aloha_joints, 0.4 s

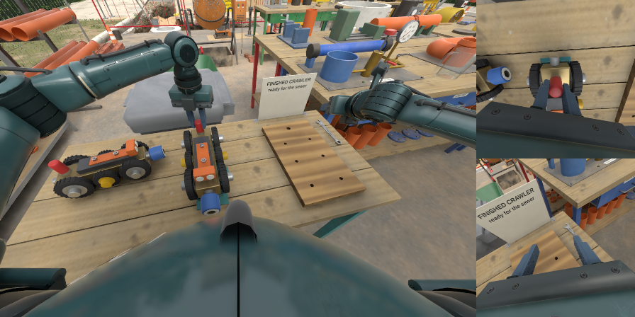R joints 81 67 -84 118 35 -66 -108, 561 -317 1005, 81 -14 -58, -17 -99 0, 68. L joints 90 28 -85 81 89 -95 -131, 530 130 969, 0 0 -100, -6 -100 0, 24. Torso joints 372. Base. Head 0 50. Camera 106 0 1295, 64 0 -77, 0 -100 0
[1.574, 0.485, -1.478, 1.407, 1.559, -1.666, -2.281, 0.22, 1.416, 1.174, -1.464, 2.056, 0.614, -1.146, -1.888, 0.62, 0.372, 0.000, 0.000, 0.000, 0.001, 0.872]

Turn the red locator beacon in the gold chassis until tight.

[1.572, 0.485, -1.478, 1.404, 1.555, -1.665, -2.926, 0.32, 1.414, 1.175, -1.465, 2.056, 0.611, -1.145, -1.886, 0.62, 0.373, 0.000, 0.000, 0.000, 0.001, 0.871]
